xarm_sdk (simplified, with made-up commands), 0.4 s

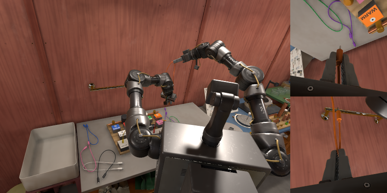R 678 126 576, 39 75 -54, -89 45 -1, 3. L 698 114 232, 47 -22 -85, 41 91 0, 11. Camera -417 213 922, 86 8 -51, 13 -99 7
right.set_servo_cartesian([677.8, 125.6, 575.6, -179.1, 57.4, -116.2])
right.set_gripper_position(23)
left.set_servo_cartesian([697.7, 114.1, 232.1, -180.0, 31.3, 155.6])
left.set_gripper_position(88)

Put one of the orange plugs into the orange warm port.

right.set_servo_cartesian([703.7, 148.4, 529.2, -179.1, 57.4, -116.3])
right.set_gripper_position(0)
left.set_servo_cartesian([716.9, 152.9, 203.8, -179.7, 29.3, 155.7])
left.set_gripper_position(2)
